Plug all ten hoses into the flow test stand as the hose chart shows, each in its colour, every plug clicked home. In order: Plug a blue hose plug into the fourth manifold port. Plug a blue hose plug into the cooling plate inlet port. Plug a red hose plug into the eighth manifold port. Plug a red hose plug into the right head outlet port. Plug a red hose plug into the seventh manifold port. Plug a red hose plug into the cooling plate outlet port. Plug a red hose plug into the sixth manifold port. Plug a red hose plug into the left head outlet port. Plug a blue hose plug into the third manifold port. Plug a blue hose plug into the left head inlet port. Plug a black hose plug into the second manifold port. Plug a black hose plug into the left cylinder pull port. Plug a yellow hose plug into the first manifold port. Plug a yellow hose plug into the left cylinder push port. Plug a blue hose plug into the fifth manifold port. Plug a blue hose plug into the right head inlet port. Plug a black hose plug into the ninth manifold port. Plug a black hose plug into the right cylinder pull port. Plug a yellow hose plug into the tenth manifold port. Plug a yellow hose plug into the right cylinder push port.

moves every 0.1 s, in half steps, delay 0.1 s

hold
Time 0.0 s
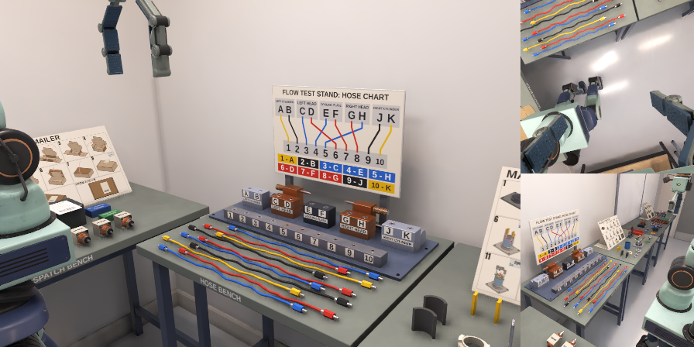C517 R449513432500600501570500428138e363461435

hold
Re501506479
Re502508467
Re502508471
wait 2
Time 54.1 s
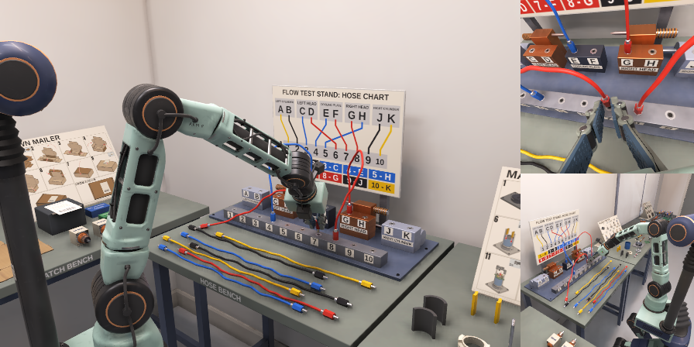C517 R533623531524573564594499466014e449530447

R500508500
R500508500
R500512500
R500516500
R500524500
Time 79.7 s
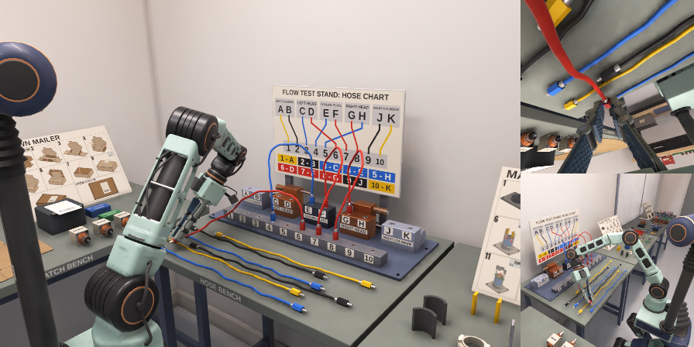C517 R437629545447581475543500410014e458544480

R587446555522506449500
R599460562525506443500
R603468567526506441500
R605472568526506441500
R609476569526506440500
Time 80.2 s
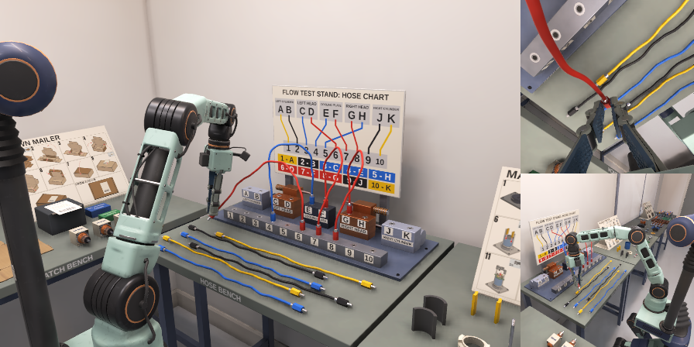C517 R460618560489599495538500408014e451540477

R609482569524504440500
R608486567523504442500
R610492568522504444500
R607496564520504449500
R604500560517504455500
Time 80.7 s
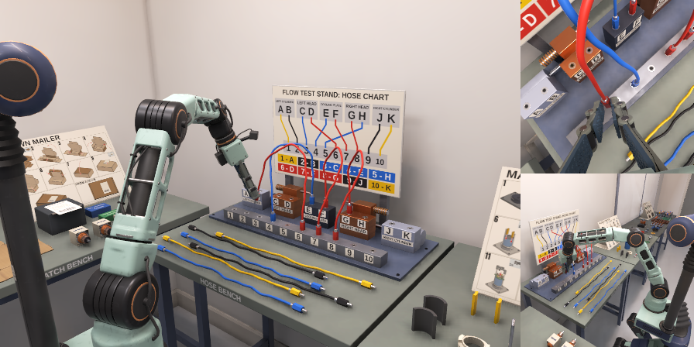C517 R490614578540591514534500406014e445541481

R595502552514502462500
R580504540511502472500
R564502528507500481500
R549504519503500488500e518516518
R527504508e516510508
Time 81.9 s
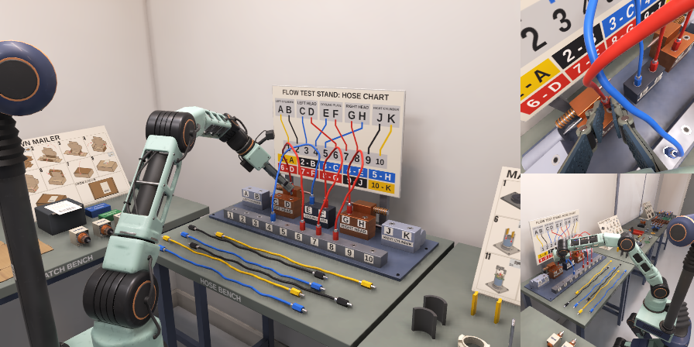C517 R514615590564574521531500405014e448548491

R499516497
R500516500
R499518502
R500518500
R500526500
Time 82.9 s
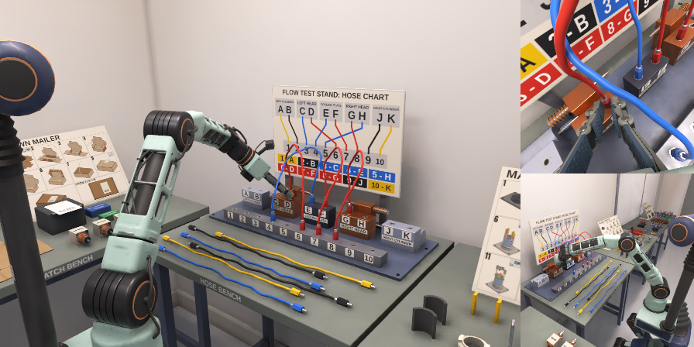C517 R514621590565572524531504405014e446548492

R500526500
R500508500
R500498500
R500494500
R498496499
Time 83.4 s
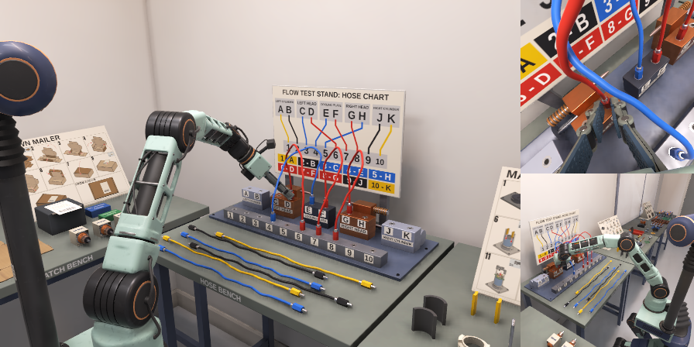C517 R515621590563575522531502405014e447548491

R498500499
hold
hold
R498502499500500500510
R498502499500500500508
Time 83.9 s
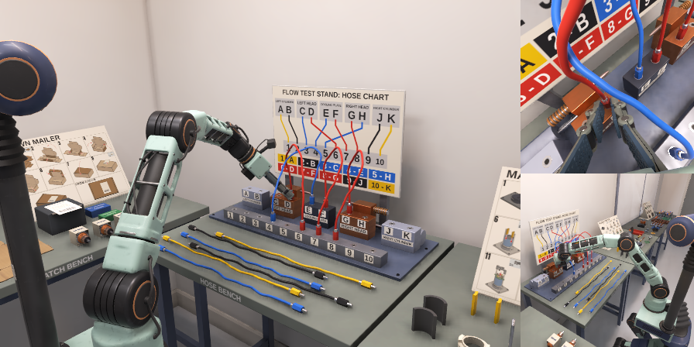C517 R514621590563575522531502405018e447548491

R500500500
hold
R491490496
R475470488
R453452473498502504500
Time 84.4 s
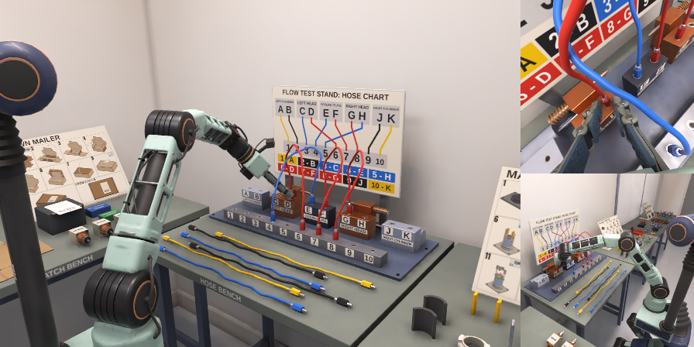C517 R513620589563575522531502405022e447547491

R434444453498506508500
R423444434497508512500
R420448422496510514500
R418456417493512519524
R413462412492516525500
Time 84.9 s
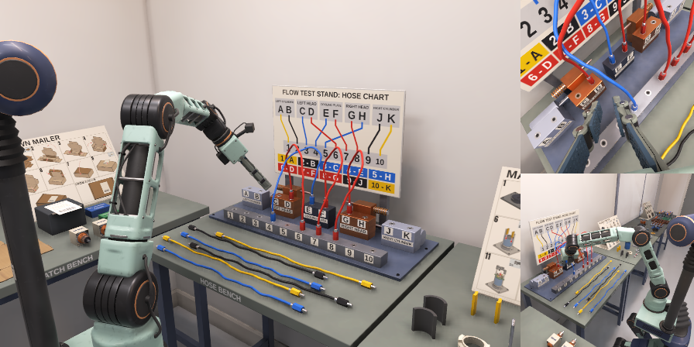C517 R494605573557581517525503403023e439537477

R407476421492524536500
R400492435491534551500
R403510458493542565500
R410528484498546574500
R419542503505548578500
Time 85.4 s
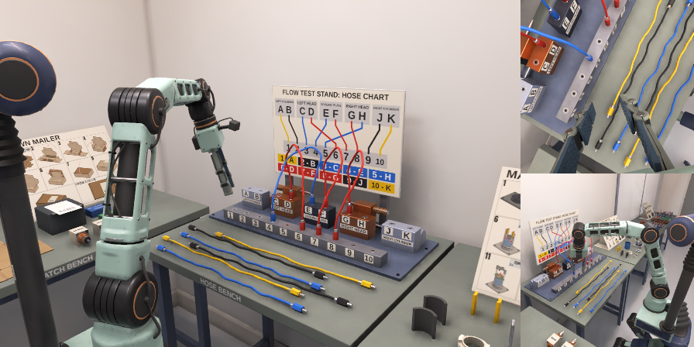C517 R465603556511599502490503401046e439533468

R422546511512548577500
R420548515520548574500
R417548520527548568500
R424550521531544561500
R436554518531540552500
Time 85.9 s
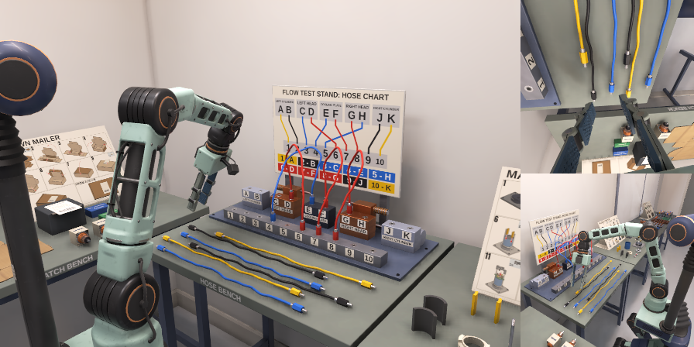C517 R445615560457587525451501413046e443532464

R456556513526532539500
R478552505519520525500
R493538501511512514500
R500518500
R500504500
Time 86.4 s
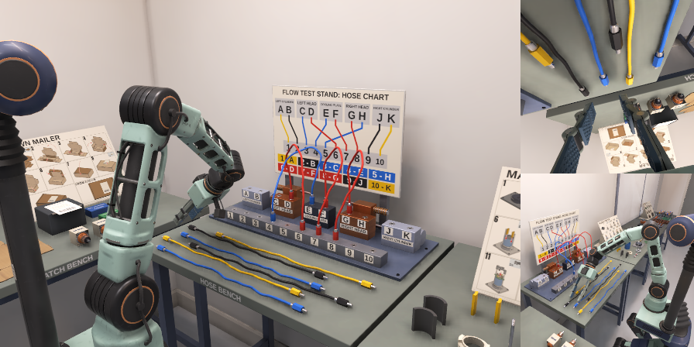C517 R437627562445567550433500426046e445531460

hold
hold
R500520496500502500476
R499538493
R499542493
R500536496
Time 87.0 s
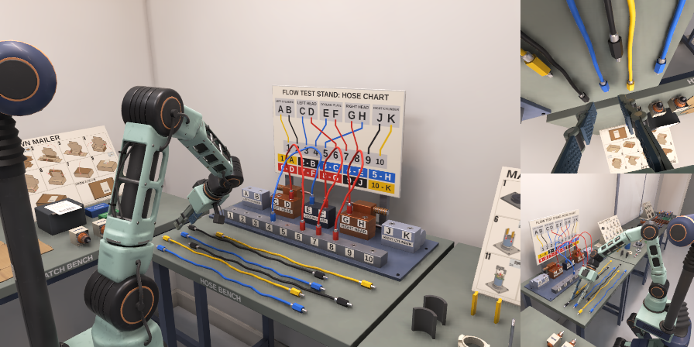C517 R437631561445567550433500426037e446532461

R499530497
R500522500
R500512500
R500506500
hold
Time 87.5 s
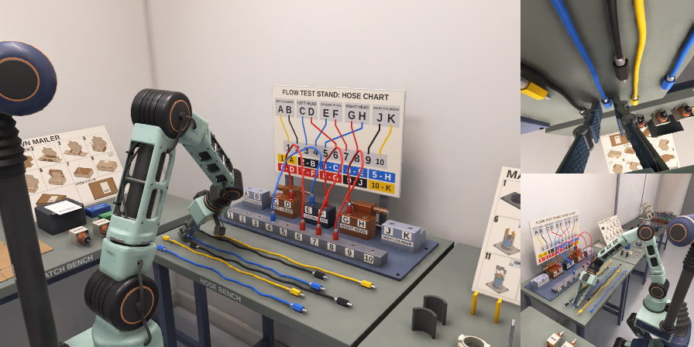C517 R437638561445567550432500426022e449534464

hold
R498500499500500500477
hold
hold
hold
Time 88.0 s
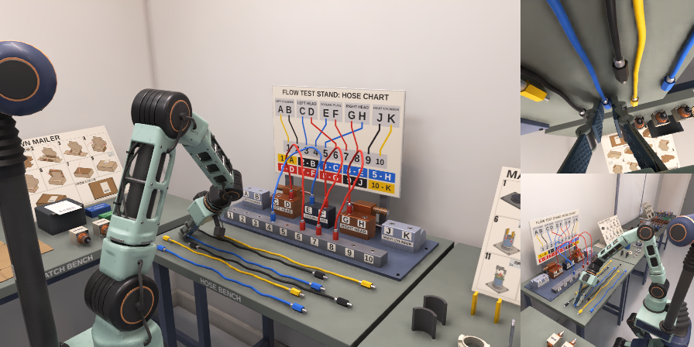C517 R437639561445567550432500426015e449534465

hold
hold
hold
hold
R505472503496494494500
R511446505489486486500
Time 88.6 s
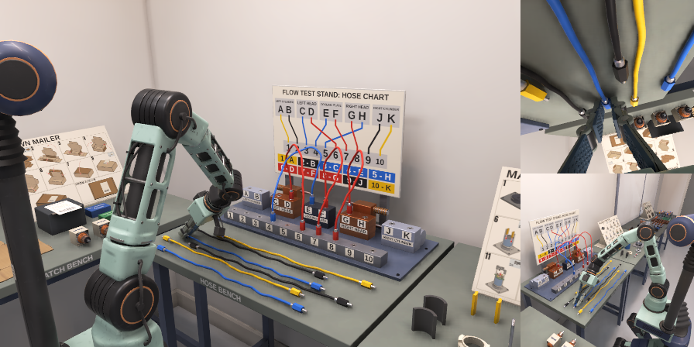C517 R437639561445567550432500426014e449534465

R525432512478472472500
R544436519470458457500
R559444521469452443500
R563454521473450436500
R566464520478450434500
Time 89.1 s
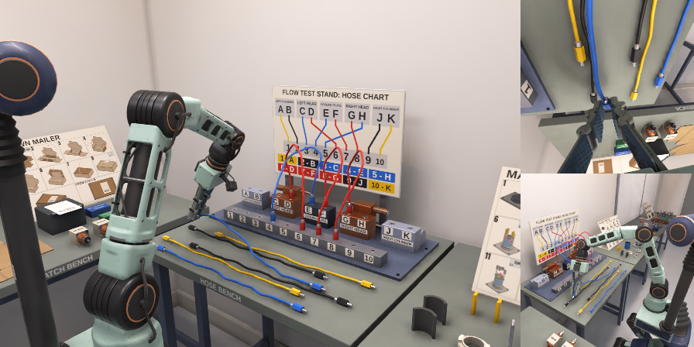C517 R445623564460589519458501409014e446535471

R567470518485448433500
R568474515492448432500
R576478512499446428500
R589488509505448429500
R597496506511450434500
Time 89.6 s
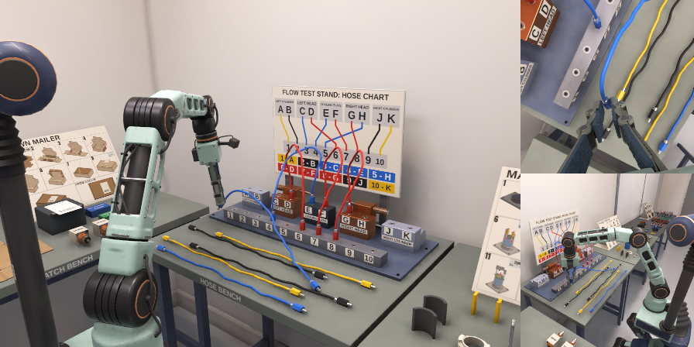C517 R464615568519598502507501400014e438538480

R591512508515454445500
R578528508515460454500
R551536509512470466500
R530536507509480480500
R511524505504490491500
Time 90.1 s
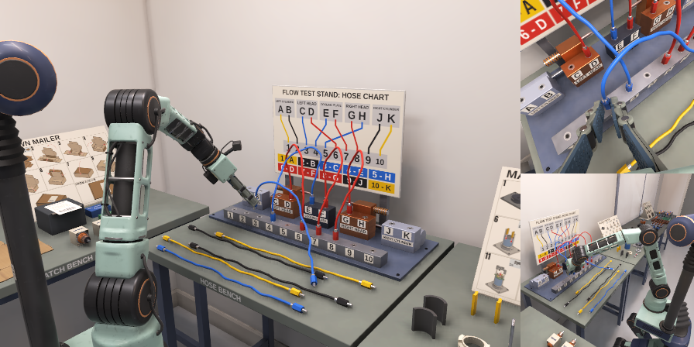C517 R487619570557577527543500410014e434533470

hold
hold
R501502498
hold
hold
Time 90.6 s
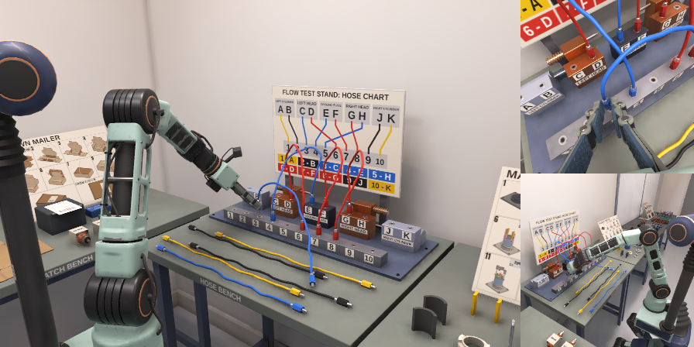C517 R488622571559574531547500412014e433533470

hold
R503506499504500491500
R503512499508500484500
R498512499506500487500
R498510499
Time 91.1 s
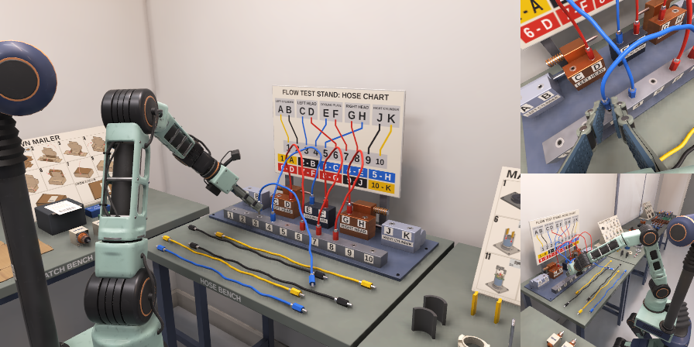C517 R488624571564569534547500412014e431533471

R501508498
R500508500
R500512500
R500516500
R500526500
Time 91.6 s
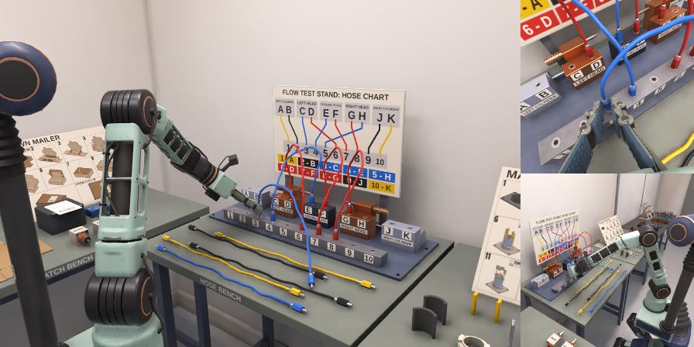C517 R488626571565568534547500412014e431533472

R500536500
R500538500
R500540500
R500532500
R500530500
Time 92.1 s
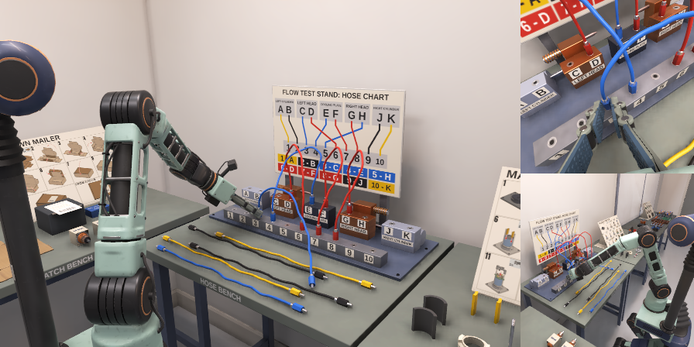C517 R489629571567566535547500412014e431534474

R500520500
R500506500
R500498500
R500492500
R500494500
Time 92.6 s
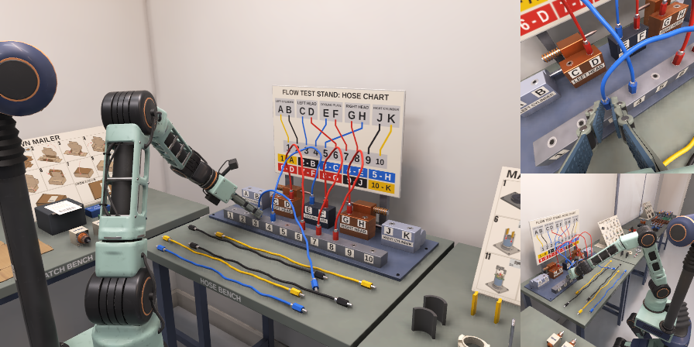C517 R489629571565568534547500412014e431534473

R498500499
hold
hold
R498500499500498500510
R498500499500498500508
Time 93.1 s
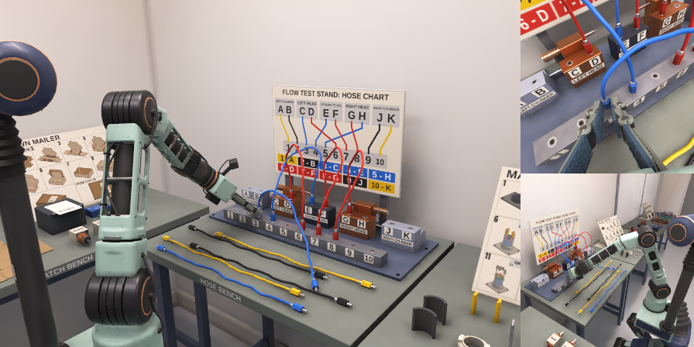C517 R489629571565568534547500412014e431534473

R500500500
hold
R499498497
R485482486499500502500
R473462469497496505524
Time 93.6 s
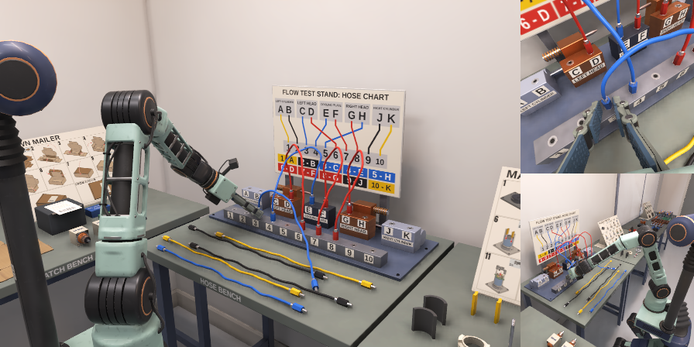C517 R488628570565568535548500412022e431534472

R481452442490488515500
R500454420484480525500
R515462416479474530500
R525470419475474530500
R531478426475474530500
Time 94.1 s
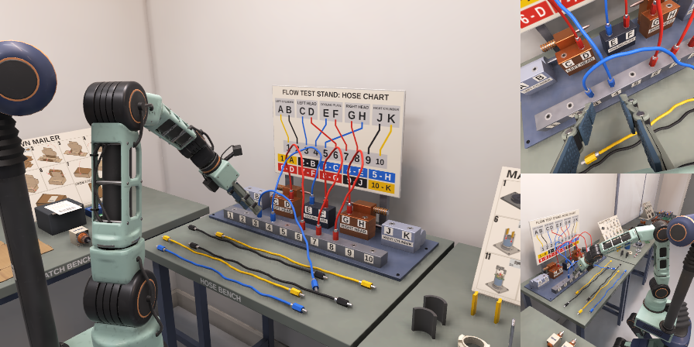C517 R486617554547581535559500420046e431527451

R537480418470470530500
R547482405462466533500
R553484397457462535500
R560492391452460535500
R567500386450460531500
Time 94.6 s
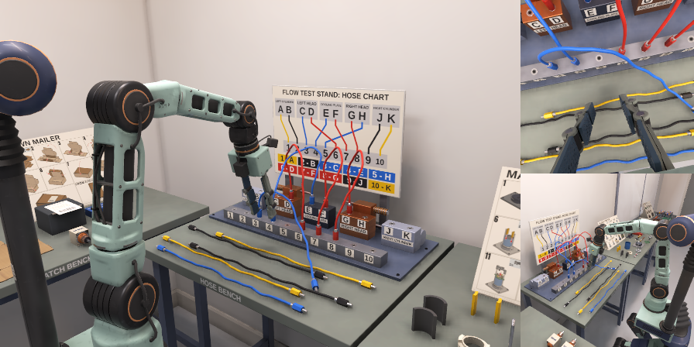C517 R497611530513598516581499442046e436527449

R569512387449460524500
R571520388449462520500
R572528390448464515500
R567534401450466512500
R556540416453468506500
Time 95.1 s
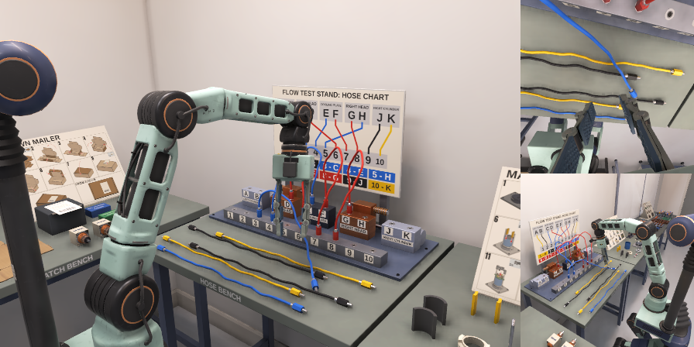C517 R515615500493595471597500476046e453535464

R543544438461474503500
R526546464471480502500
R512538484483486499500
R503520495492494498500
hold
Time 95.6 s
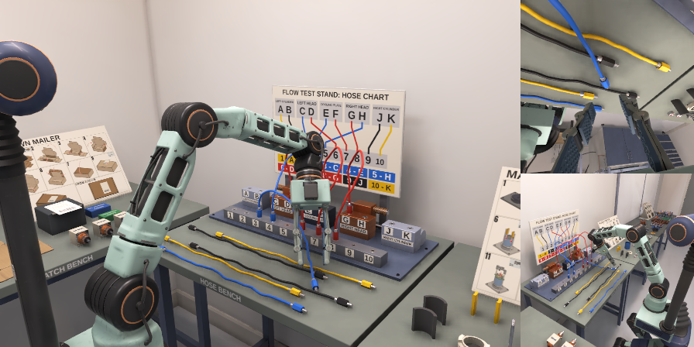C517 R525626486499581442600500498046e461541474

hold
R504520502494494499476
R505540504487490500500
R502544505
R502536501
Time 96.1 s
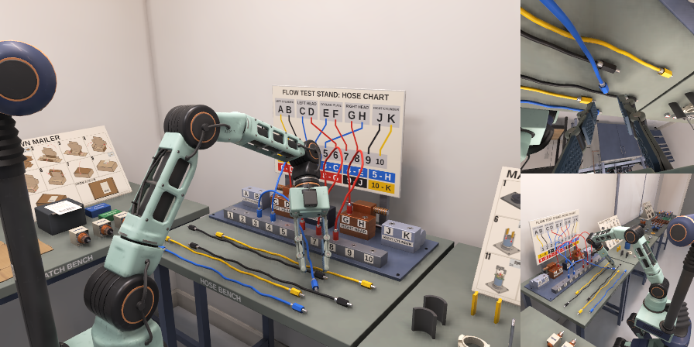C517 R525632486501577437600500503028e463545478

R501530498
R500522500500500500500
R499512502
R500506500
R500502500
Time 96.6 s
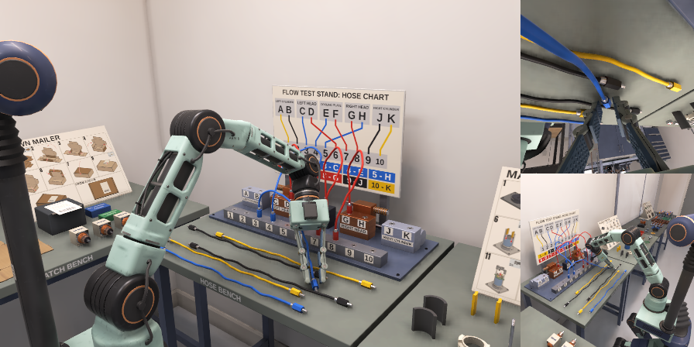C517 R525638486501577436600500503022e464546479

hold
R500500500500500500477
hold
hold
hold
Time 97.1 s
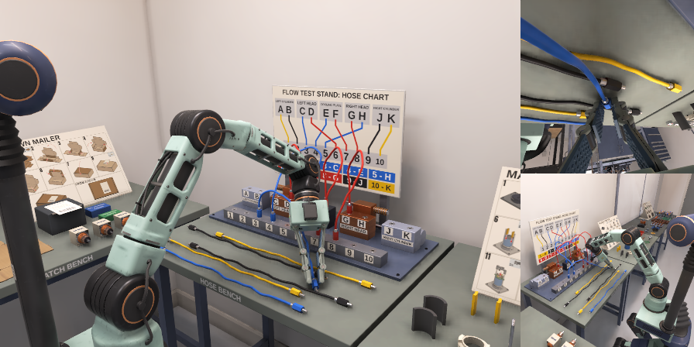C517 R525638486501577436600500503015e464546479

hold
hold
hold
hold
R497472505504504500500
R490446517512510499500
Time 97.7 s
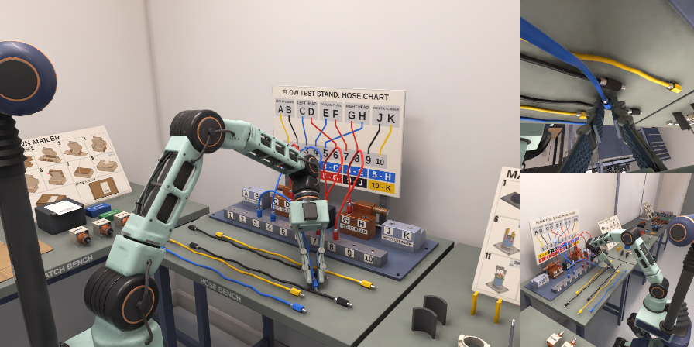C517 R525638486501577436600500502014e464546479

R471440548522518500500
R452448577528524498500
R440462598530526497500
R433476608530526497500
R431484613531526495500
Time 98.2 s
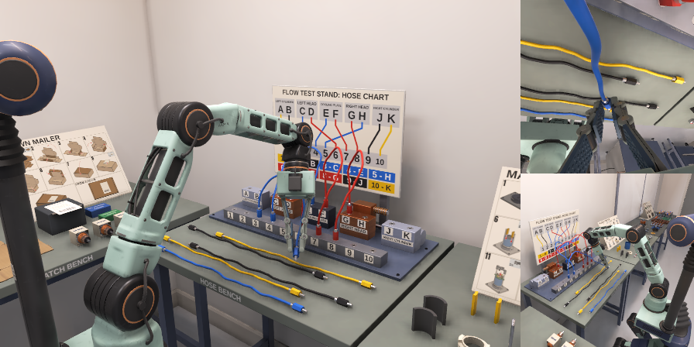C517 R514624505493590457599499483014e459541475

R430486611532526493500
R430484611531526490500
R429486612531526490500
R430486611529526490500
R432488607528524487500
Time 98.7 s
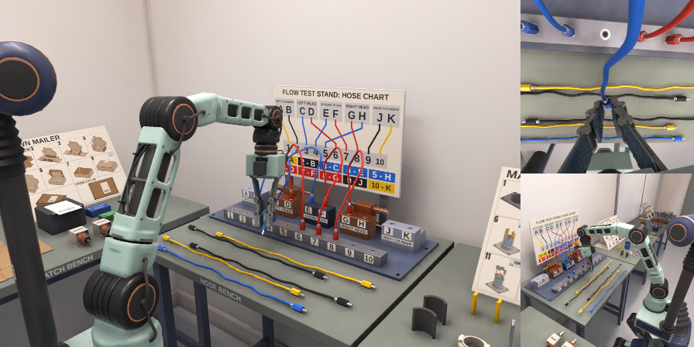C517 R492619539495599488590500456014e449537474

R431488609529524485500
R432486611530526483500
R438488612529528481500
R451490618531530477500
R487492620534534470500
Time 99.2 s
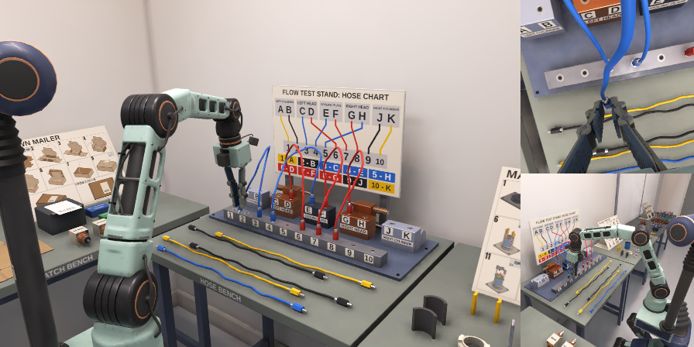C517 R476616566510599511577499437014e440536476

R527496617538540463500
R568498599536544457500
R596498579532542456500
R600498554524532463500
R595496534516522472500
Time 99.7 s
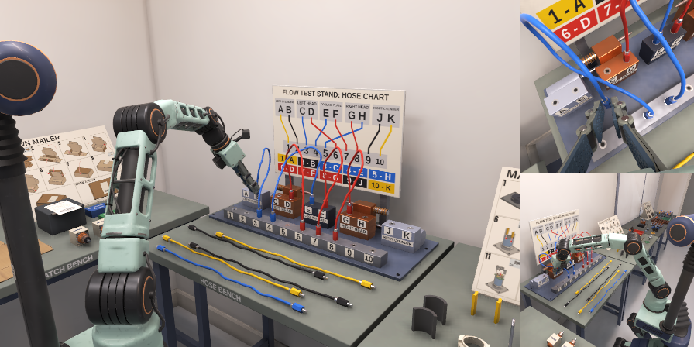C517 R490615593550582527548500412014e431543489

R580496522509514482500
R558498518505508489500
R532500511
hold
hold
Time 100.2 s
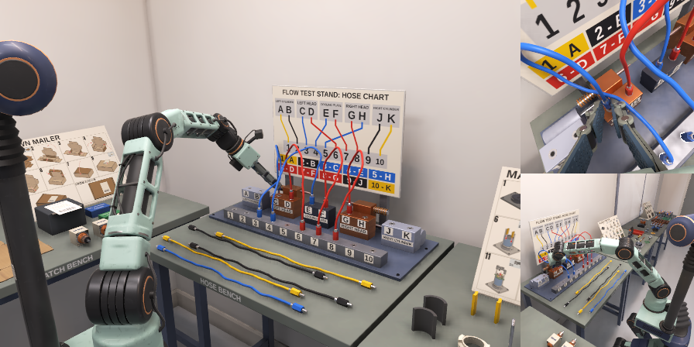C517 R505615598562574526539500408014e432550498

hold
R500504500
R500508500
R500512500
R500514500
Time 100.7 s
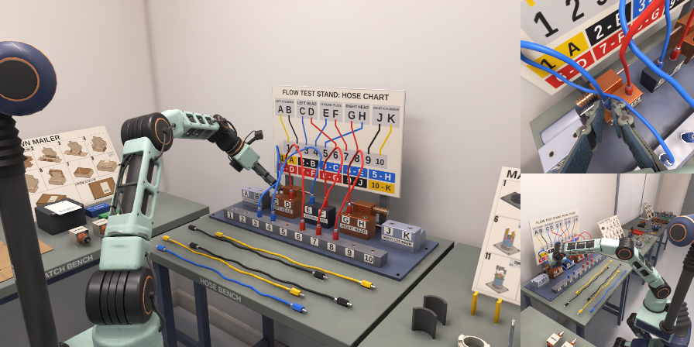C517 R505616598562574527539500408014e432550498

R500516500
R500518500
R500524500
R500536500
R500544500
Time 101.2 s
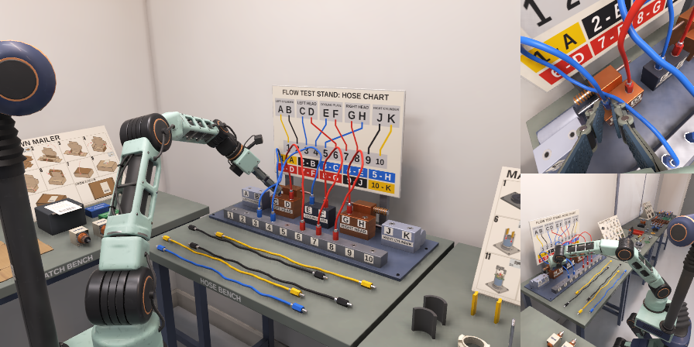C517 R505619598562573527539501408014e431551498

R502552501
R502550501
R500540500
R500524500
R500506500
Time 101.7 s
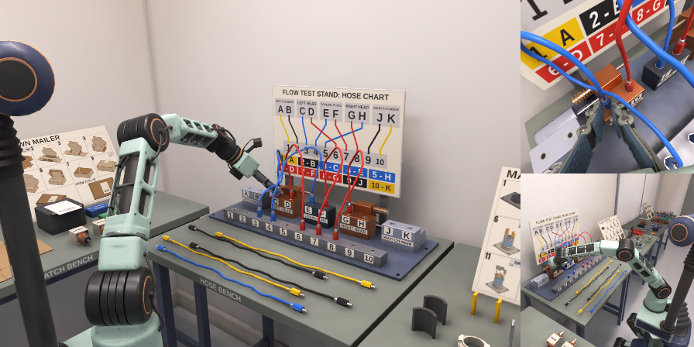C517 R505621598564572528539501408014e430551499

R500496500495500506500
R500490500
R498494499
R498498499
hold
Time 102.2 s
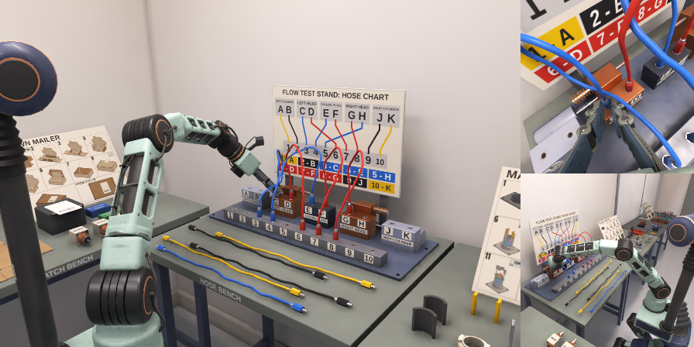C517 R505621598561575526539500408014e432552499

hold
R498498499500500500510
R498498499500500500508
hold
R500502500
R491492496
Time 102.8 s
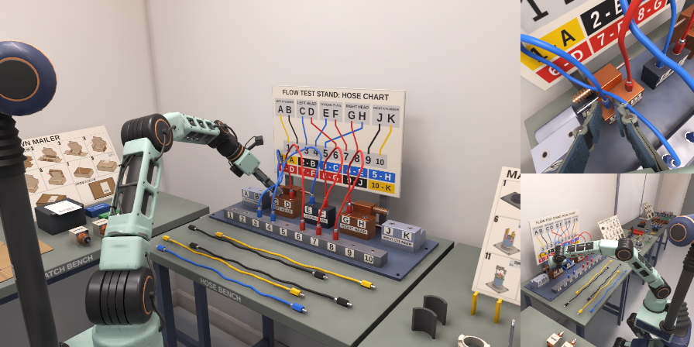C517 R505620598561574526539500408022e432551498

R472470489
R445452481497504505500
R416444476494510513500
R397444473493516519500
R386452475492520525500
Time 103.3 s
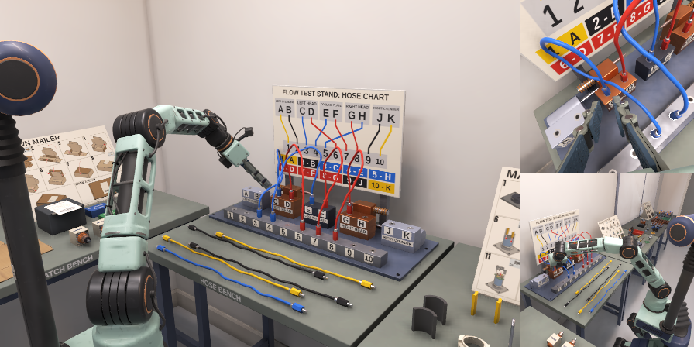C517 R490609594558579522535500406022e427546493

R382466473489528537524
R378482473488540554500
R393500474491548566500
R414518475497550572500
R433530473502552576500
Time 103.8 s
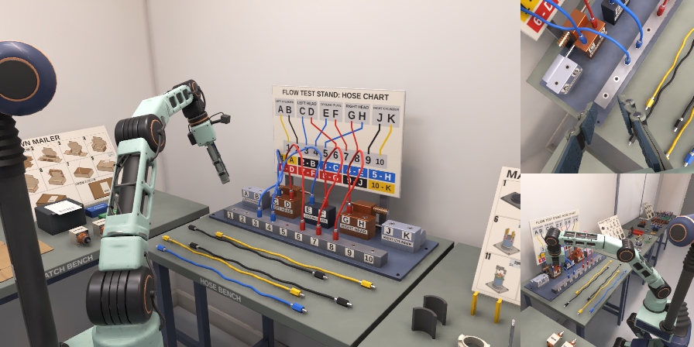C517 R459604587520598502502502400046e432553500

R447536472510552578500
R457542475519550573500
R460544472524550567500
R462546473525546559500
R465552475528542553500
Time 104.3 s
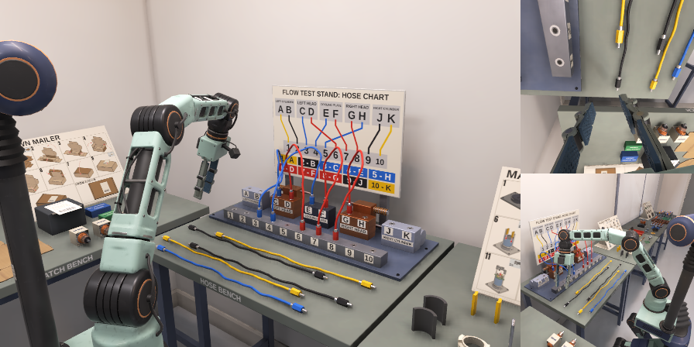C517 R447613580464592517459501409046e441542486

R472554480528536544500
R485552486523528531500
R494544490514518518500
R498526495506508507500
hold
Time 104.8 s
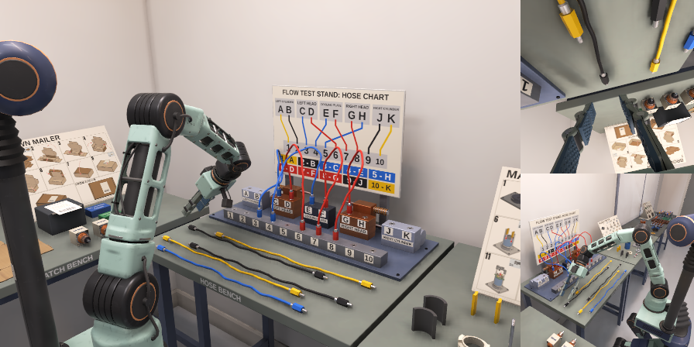C517 R441626575445568549434500425046e445536472

R500500500500500500500
hold
hold
R499520497500500500476
R498538495
R498540495
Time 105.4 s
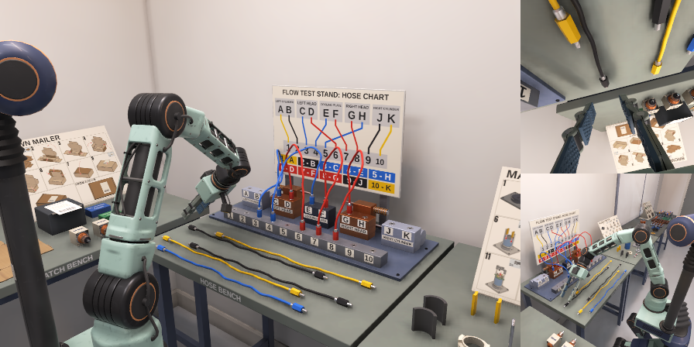C517 R441629575445567550433501426046e445536473

R500536496
R501530498
R500522500
R498512499
hold
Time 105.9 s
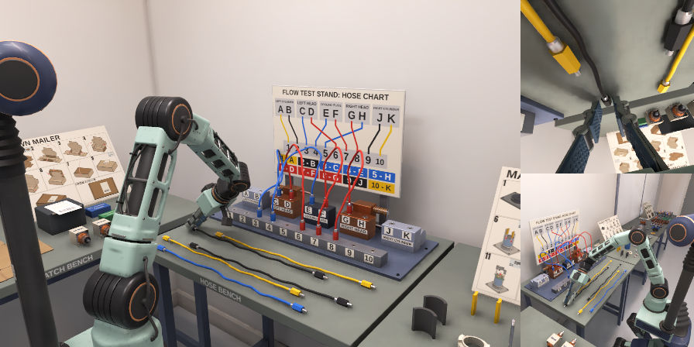C517 R441638574445567550433500426022e448538476

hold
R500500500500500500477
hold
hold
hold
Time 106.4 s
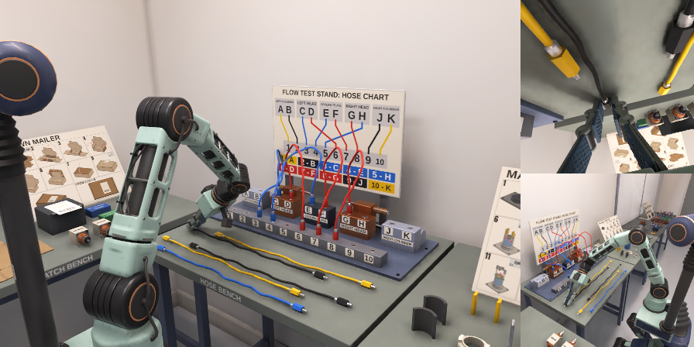C517 R440638574445567550433500426015e448538476

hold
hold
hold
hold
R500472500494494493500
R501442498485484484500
